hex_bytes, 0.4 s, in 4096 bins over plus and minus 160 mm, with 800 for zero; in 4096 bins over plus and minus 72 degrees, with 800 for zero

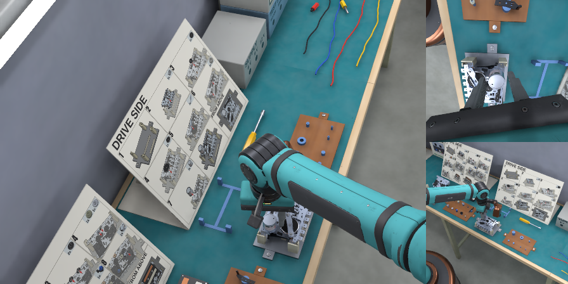R 3 1161 676, 0 100 0, -99 0 11, 42. Camera 2014, -8 79 61, 99 10 0

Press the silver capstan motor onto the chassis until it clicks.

7FC7F77118008008009E8
